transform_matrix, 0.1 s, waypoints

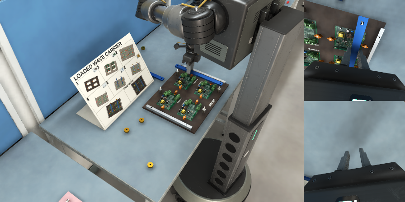R 428 -262 82, 0 0 -100, -58 -81 0, 30. L 268 -16 84, 0 0 -100, 16 -99 0, 21. Base. Camera -382 947 1049, 48 -49 -73, -72 -69 -1
right matrix: 0.813 -0.583 -0.002 0.428 -0.583 -0.813 0.002 -0.262 -0.003 0.000 -1.000 0.082; gripper: 0.030
left matrix: 0.987 0.160 0.002 0.268 0.160 -0.987 0.002 -0.016 0.003 -0.001 -1.000 0.084; gripper: 0.021
base: 0.000 0.000 0.000

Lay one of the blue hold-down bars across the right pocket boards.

right matrix: 0.813 -0.582 -0.002 0.428 -0.582 -0.813 0.002 -0.262 -0.003 0.000 -1.000 0.082
left matrix: 0.988 0.156 -0.001 0.268 0.156 -0.988 -0.002 -0.017 -0.002 0.002 -1.000 0.073; gripper: 0.000
